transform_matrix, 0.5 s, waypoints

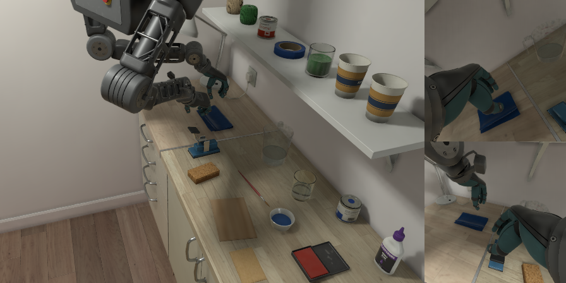R 232 -92 206, 19 46 -87, 93 -37 1, 33, tips 15 23 124, 21 70 126, 4 70 125, -12 71 122. L 408 -45 188, 0 -1 -100, -93 37 0, 34, tips 15 -22 125, 21 -71 125, 4 -72 125, -12 -72 122. Base. Camera -669 -1012 958, 61 55 -57, 70 -71 6
right matrix: 0.321 0.928 0.190 0.232 0.806 -0.373 0.459 -0.092 0.496 0.006 -0.868 0.206; gripper: 0.033; thumb: 0.015 0.023 0.124; index: 0.021 0.070 0.126; middle: 0.004 0.070 0.125; ring: -0.012 0.071 0.122
left matrix: -0.375 -0.927 -0.004 0.408 -0.927 0.375 -0.006 -0.045 0.007 0.002 -1.000 0.188; gripper: 0.034; thumb: 0.015 -0.022 0.125; index: 0.021 -0.071 0.125; middle: 0.004 -0.072 0.125; ring: -0.012 -0.072 0.122
base: 0.000 0.000 0.000

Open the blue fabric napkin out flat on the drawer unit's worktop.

right matrix: 0.321 0.928 0.190 0.232 0.807 -0.373 0.458 -0.093 0.496 0.006 -0.868 0.206; thumb: 0.014 0.023 0.124
left matrix: -0.375 -0.927 -0.004 0.408 -0.927 0.375 -0.007 -0.046 0.008 0.001 -1.000 0.188; index: 0.021 -0.071 0.126; middle: 0.004 -0.071 0.125; ring: -0.012 -0.073 0.122
base: 0.009 0.018 -0.031
